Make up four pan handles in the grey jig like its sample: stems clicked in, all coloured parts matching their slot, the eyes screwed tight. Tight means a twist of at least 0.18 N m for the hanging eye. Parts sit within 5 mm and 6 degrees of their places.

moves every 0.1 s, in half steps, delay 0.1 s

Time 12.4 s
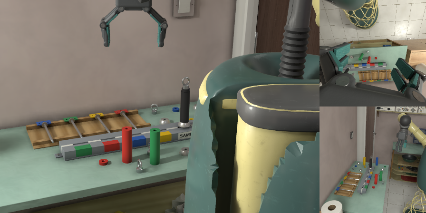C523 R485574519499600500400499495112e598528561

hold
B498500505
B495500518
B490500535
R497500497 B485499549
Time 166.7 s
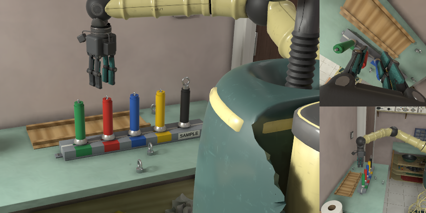C523 R461629611498600502563499578040e578563581

R558542582501474498500
R558544582502474501500
R558542582502472501500
R557542580502472499500
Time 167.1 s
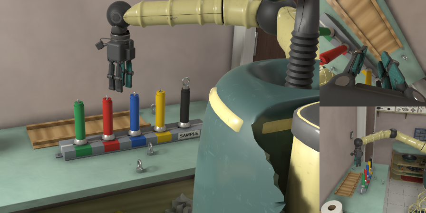C523 R472637627498600503548499588040e587570585

R555542579502472499500
R557544580502472499500
R558544582502472501500
R557546580502474501500
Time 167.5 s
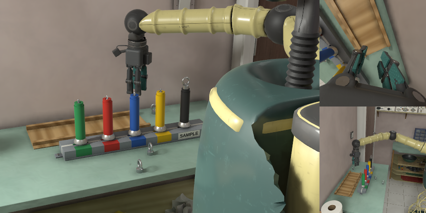C523 R487648647498600503526497597040e593578588

R554548577504474499500
R549548571504476499500
R540542557502480499500
R529536537502486501500
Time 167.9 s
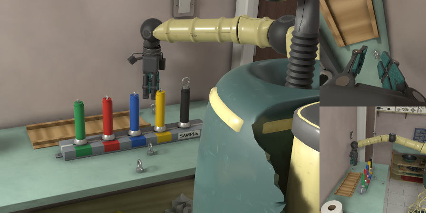C523 R496657660498600504510496599040e596586589

R512520518502494501500
R503506505
hold
hold
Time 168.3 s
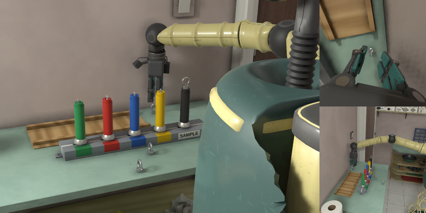C523 R498660662497600505507495600040e597588590

hold
R499520498500500500486
R497542497
R497550497
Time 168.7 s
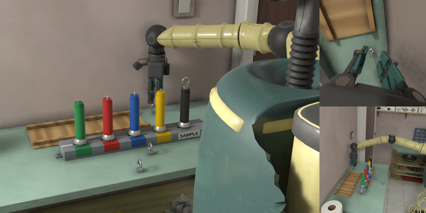C523 R498666662497600505507495600026e596590590

R496542499
R498524499
hold
hold
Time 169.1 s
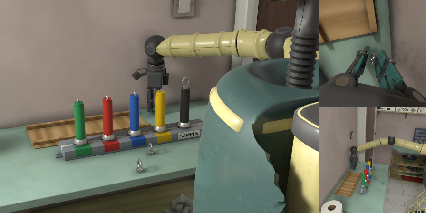C523 R497671662497600505507495600026e596593590

hold
R501498498500500500474
R502498499
hold
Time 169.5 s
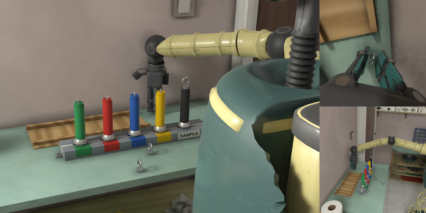C523 R498670662497600505507495600005e596593590

R500500500
R498496499
R500470492500496500500
R501440482500492500500
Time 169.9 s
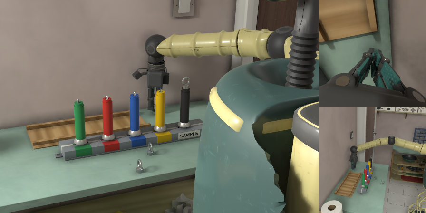C523 R498668662497600505506495600005e597591590

R503422459501482498500
R505418437499472498500
R508420425497466497500
R508422419497464497500
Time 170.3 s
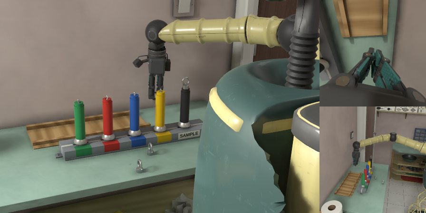C523 R499649647497600505484495599005e605580589

R508424419497464497500e541462493
R508424419497462497500
R510424420497462497500
R508424419497462497500
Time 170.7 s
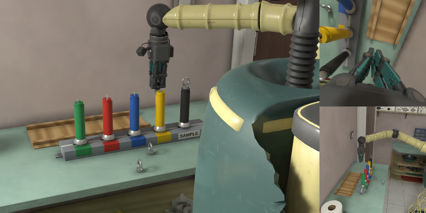C523 R501632629498600504457496590005e614571587

R508426419497462497500
R506428417497462497500
R508438419494458498500
R508460425494456498500
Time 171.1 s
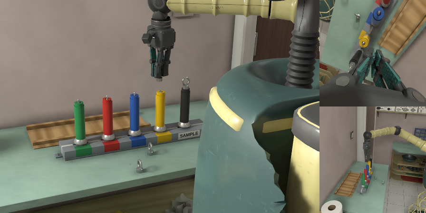C523 R502619614499600502435498576005e620564584

R504504455496468499500
R500540484499484498500
R498538499498494499500
R498514499e499514504
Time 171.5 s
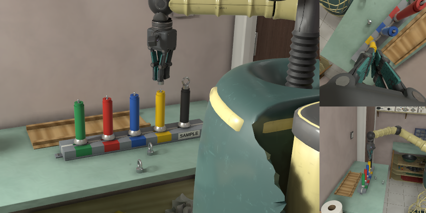C523 R502623608499600500424499564005e621565585

R501498498500500500500e499508502
hold
hold
R498508499500498500500
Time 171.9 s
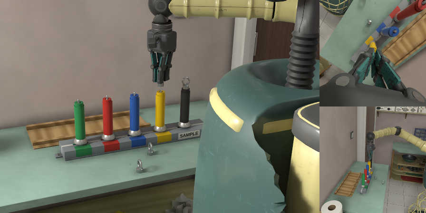C523 R502623608499600500423499564005e622566585

R497512497
R499514498
R500514500
R502514501
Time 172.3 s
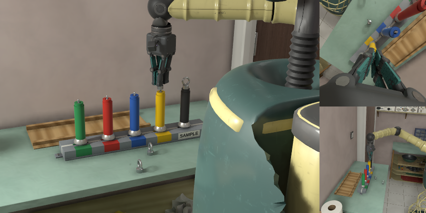C523 R502626608499600501423499564005e621567585

R501514498
R499508498
R497506497
hold
hold
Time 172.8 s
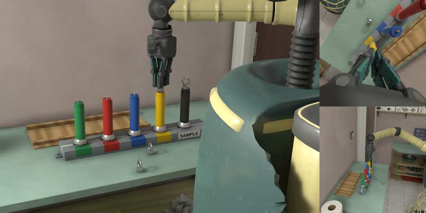C523 R502627608499600501423499564005e622568585

R499506498500544500500
R500506500500588500500
R500506500500604500500
R500506500500606500500e497484495
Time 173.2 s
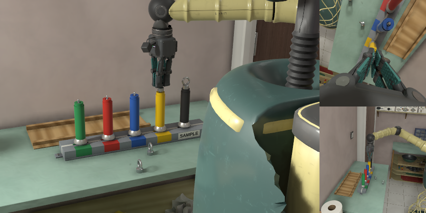C523 R503627608499600501465499594005e621564584

R502506501500606500500
R500506500500606500500
R500506500500606500500
R500506500500606500500
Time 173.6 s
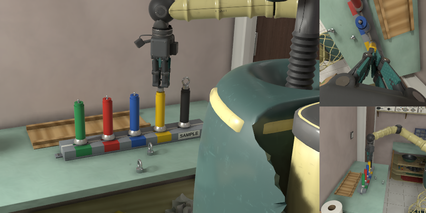C523 R503627608499600501551500586005e621560582

R500506500500606500500
R500506500500606500500e494478492
R500506500500606500500
R500506500498606499500
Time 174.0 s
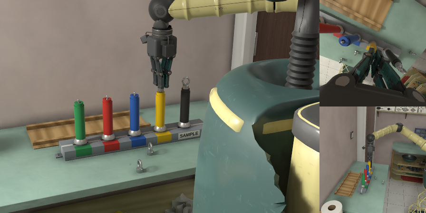C523 R503627608499600501594501533005e620554580

R501506498498606499500
R501506498501606498500
R501506498499606498500
R500506500498606499500e489474489
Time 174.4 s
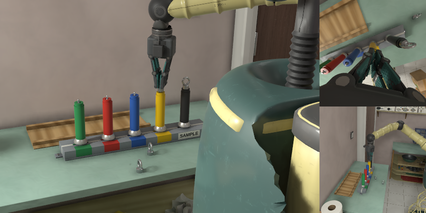C523 R502627608499600501589501455005e617546577

R501506498500606500500
R501506498498606499500
R500506500498608499500
R501506498498594499500
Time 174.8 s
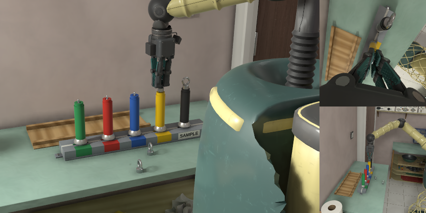C523 R502627608499600501522501402005e614538573

R501506498500552500500
R499506498
hold
hold
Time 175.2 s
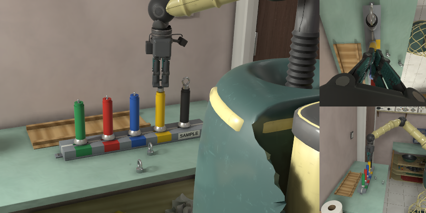C523 R502628608499600501508501400005e613536572

R499506498498500499532
hold
R499506498500500500500
hold
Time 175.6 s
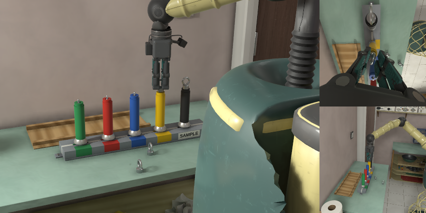C523 R502629608499600500508500400038e612536572

hold
R502498501
R502500501500484500500
R502500501500442500500
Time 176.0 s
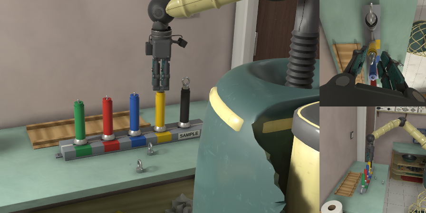C523 R502628608499600501513501401038e613536572

R501500502500406500500e519542522
R501500502500394500500
R500500500500394500500
R499500498500394500500
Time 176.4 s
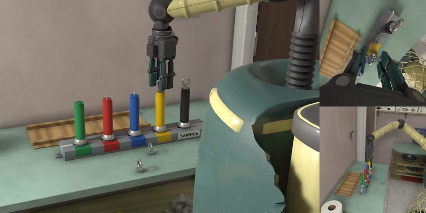C523 R503628608499600501577501437038e617545576

R499500498500392500500
R500500500500394500500
R500502500500398500500e510536517
R498500499500398500500
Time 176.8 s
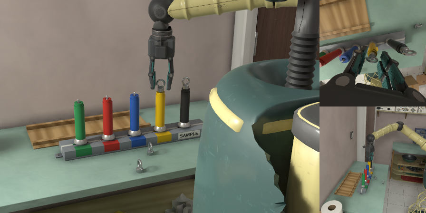C523 R503628608499600501598501521038e619552580

R500500500500398500500
R500500500500398500500
R500500500500398500500
R498500499500398500500
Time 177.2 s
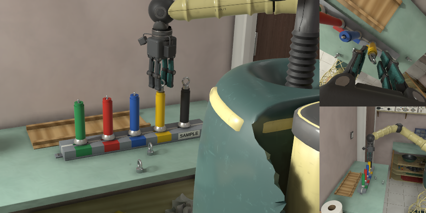C523 R503628608499600501562500578038e620558582

R499502498500398500500e503532511
R501500498500398500500
R500500500500398500500
R500498500500398500500
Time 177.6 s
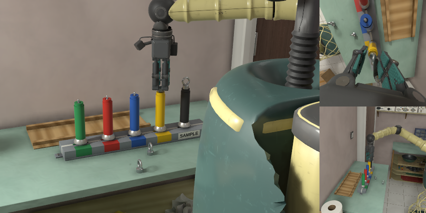C523 R503628608499600501479499598038e621564584

R499500498500398500500
R500502500500398500500e500526508
R500500500500398500500
R500500500500398500500
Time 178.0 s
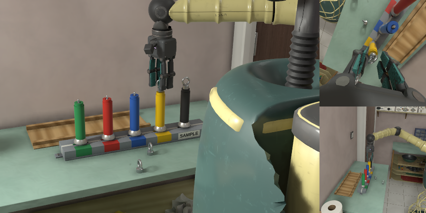C523 R503628608499600500417499555038e622569585

R498498499500396500500
R498500499501398498500
R500502500501398498500e498524506
R501500498500398500500
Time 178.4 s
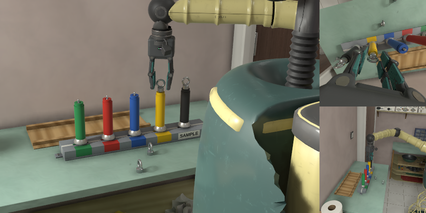C523 R502628608500600501401500490038e622573587

R501500498500398500500
R498500499500398500500
R498500499500398500500
R500498500500398500500e496520505
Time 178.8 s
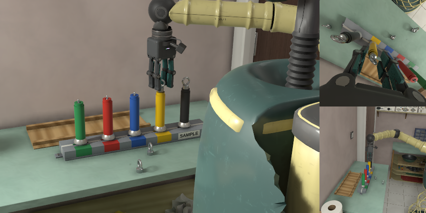C523 R502628608499600501436500423038e622576587

R501500498500428500500
R498500499500470500500
hold
hold
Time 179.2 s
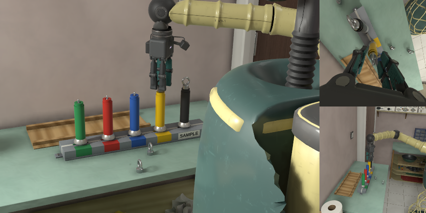C523 R502628608499600500465500406038e622578588

R501500498500502500462
hold
R500500500
hold
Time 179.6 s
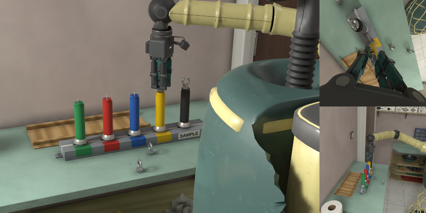C523 R502628608499600500464500407005e622578588

hold
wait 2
R500500500500530500500
R500500500500572500500
R501500498500596500500
